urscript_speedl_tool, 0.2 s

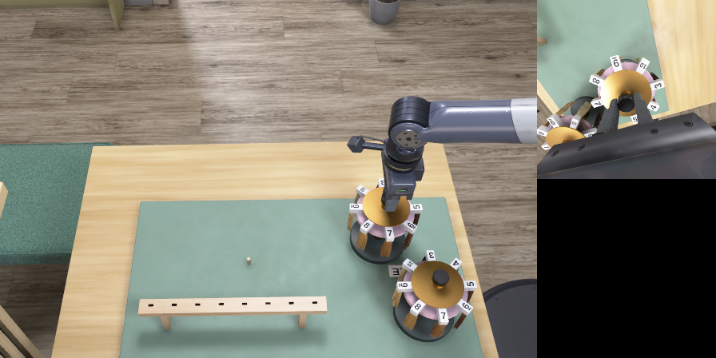R 240 968 679, 0 100 0, 2 0 100, 28. Base. Camera 1144, 0 80 60, 100 0 0

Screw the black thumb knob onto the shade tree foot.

speedl(in_tool([0.000, 0.000, 0.000, 0.00, 0.00, 0.00]), a=5)
rq_move(213)
set_base([0.000, 0.000, 0.00])
